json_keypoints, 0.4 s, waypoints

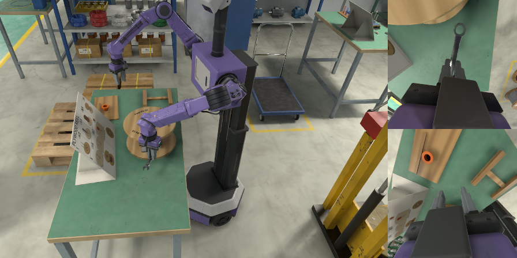R 529 -299 1077, 0 0 -100, -85 -53 0, 40. L 495 281 989, -2 0 -100, -77 64 1, 13. Base. Camera 676 1214 1981, -29 -70 -66, -93 36 3
{"right": {"points": [529.4, -299.2, 1197.4, 555.1, -283.5, 1077.4, 503.8, -315.3, 1077.4]}, "left": {"points": [497.0, 280.4, 1108.7, 482.1, 291.0, 989.0, 507.6, 270.0, 988.5]}, "base": [0.0, 0.0, 0.000]}

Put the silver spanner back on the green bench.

{"right": {"points": [529.5, -299.8, 1197.3, 555.1, -283.9, 1077.3, 503.8, -315.7, 1077.3]}, "left": {"points": [586.1, 279.1, 1039.2, 576.0, 279.7, 919.2, 596.3, 278.8, 919.2]}}
